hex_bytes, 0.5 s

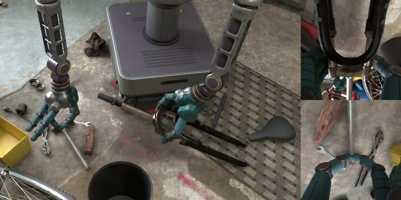R -335 1348 957, -2 98 -20, -82 -14 -55, 0, tips 0 -11 232, 37 164 207, 0 15 235, -37 161 210. L 152 1187 864, -46 89 1, -4 -1 -100, 116, tips 0 77 232, 37 -66 234, 0 -67 234, -37 -74 234. Camera 1402, 5 76 65, 100 -7 0

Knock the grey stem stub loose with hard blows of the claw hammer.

800801800800800800FFF8008D979380077986D8006B675A80076D87C8127FE83F7F080B8087F6800800800800800800800800800800800800
